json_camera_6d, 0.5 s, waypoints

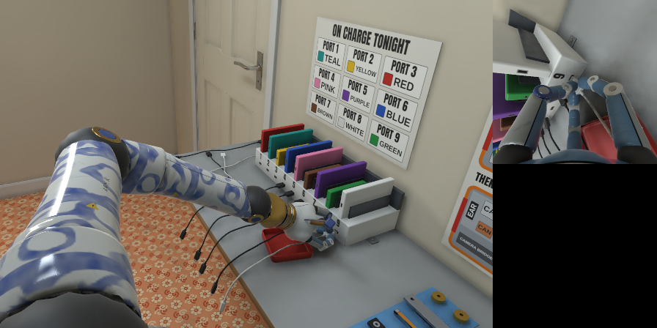R 195 162 882, 73 33 61, -52 84 17, 6, tips 0 -4 144, 13 7 146, -13 7 146. Base. Camera 1367, 4 -88 -47
{"arm": {"position": [0.195, 0.162, 0.882], "rotation": [0.450, 0.440, -0.777, -0.521, 0.836, 0.172], "gripper": 0.006, "thumb": [0.000, -0.004, 0.144], "index": [0.013, 0.007, 0.146], "middle": [-0.013, 0.007, 0.146]}, "base": [0.000, 0.000, 0.000]}

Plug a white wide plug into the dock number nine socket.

{"arm": {"position": [0.198, 0.163, 0.884], "rotation": [0.449, 0.437, -0.779, -0.517, 0.839, 0.172], "gripper": 0.000, "thumb": [0.000, -0.001, 0.143], "index": [-0.004, 0.002, 0.137], "middle": [0.004, 0.003, 0.137]}, "base": [0.000, 0.000, 0.000]}
